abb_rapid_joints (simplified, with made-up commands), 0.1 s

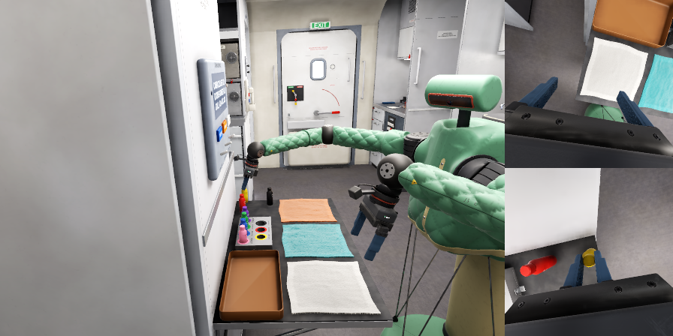R joints 87 58 -88 95 -104 74 -140, 887 -411 91, 34 0 -94, -1 -100 0, 20. L joints -48 94 66 140 89 -87 54, 525 399 235, 34 0 -94, 0 -100 0, 110. Torso joints 579. Base. Camera 776 1135 694, 4 -95 -31, -100 -2 -5
T_ROB_R: MoveAbsJ [87.1,58.0,-87.7,95.1,-104.2,73.8,-140.3], v10, fine, tool0;
T_ROB_R: g_MoveTo 20.2;
T_ROB_L: MoveAbsJ [-48.4,94.1,66.2,140.2,89.0,-87.5,54.2], v10, fine, tool0;
T_ROB_L: g_MoveTo 110.0;
Set_torso [578.8];
Set_base [0.0,0.0,0.0];

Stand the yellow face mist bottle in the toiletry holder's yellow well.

T_ROB_R: MoveAbsJ [87.2,58.1,-87.6,95.0,-104.1,74.0,-140.4], v10, fine, tool0;
T_ROB_R: g_MoveTo 15.0;
